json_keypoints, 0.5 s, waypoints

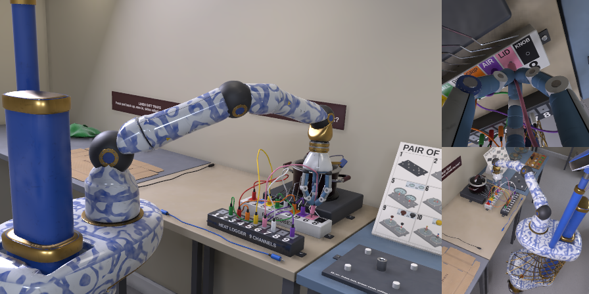R 500 -400 95, -13 -5 -99, -93 -35 14, 2, tips 0 -10 146, 8 3 147, -8 4 146. Base. Camera -822 -814 590, 84 48 -24, 50 -87 4
{"arm": {"points": [516.1, -394.5, 213.3, 510.2, -396.4, 93.0, 489.9, -404.1, 96.1], "thumb": [0.0, -9.7, 146.2], "index": [7.9, 3.5, 146.8], "middle": [-7.6, 4.1, 146.1]}, "base": [0.0, 0.0, 0.000]}

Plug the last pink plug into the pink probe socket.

{"arm": {"points": [512.8, -394.7, 209.7, 509.4, -396.0, 89.4, 490.2, -403.2, 91.7], "thumb": [0.0, -1.7, 142.6], "index": [5.1, -0.1, 145.0], "middle": [-3.7, -1.4, 143.0]}, "base": [-0.1, 0.0, 0.000]}
